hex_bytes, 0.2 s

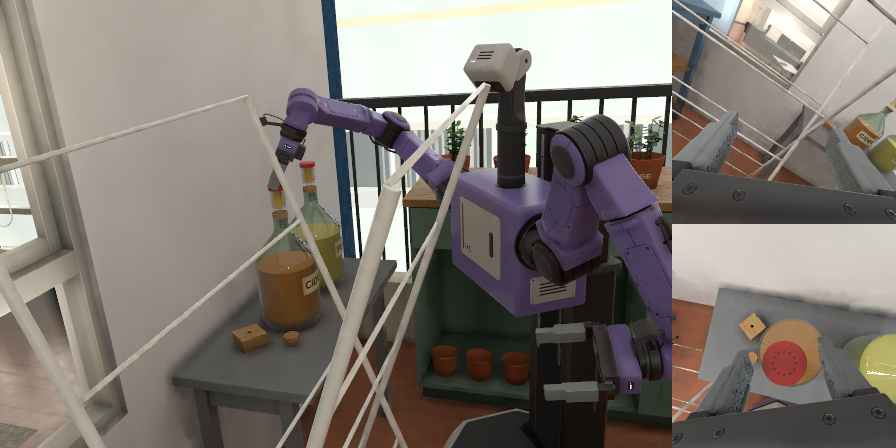R -195 377 1535, -45 89 -2, -3 0 100, 70. L 284 525 813, -97 12 22, 16 -39 91, 94. Base. Camera 780, -3 32 95, 100 9 0

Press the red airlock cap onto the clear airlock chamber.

7E57FC791807800801000800800800800800800000800800800
